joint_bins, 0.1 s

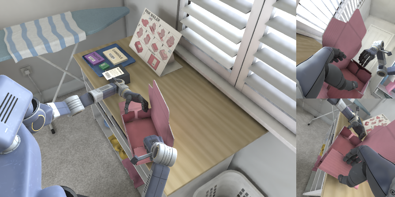R joints 32 50 -48 97 72 -90 -32, 468 -59 856, 3 11 -99, 25 96 11, 42, tips 15 19 124, 21 77 126, 4 76 125, -12 75 122, -27 77 109. L joints 35 56 -46 26 131 -103 -36, 537 195 851, -50 -85 -15, -77 51 -38, 79, tips 21 -3 125, 21 -96 125, 4 -96 125, -12 -98 121, -24 -98 105. Torso joints 444. Base. Camera 181 -528 1773, 36 59 -72, 85 -52 -1

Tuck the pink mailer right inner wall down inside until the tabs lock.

130 125 129 128 131 129 125 124 128 128 128 128 128 128 128 128 128 128 128 128 128 128 128 128 128 128 128 128 128 128 220 128 128 128 128 128 128 128 128 128 128 128 128 128 128 128 128 128 128 128
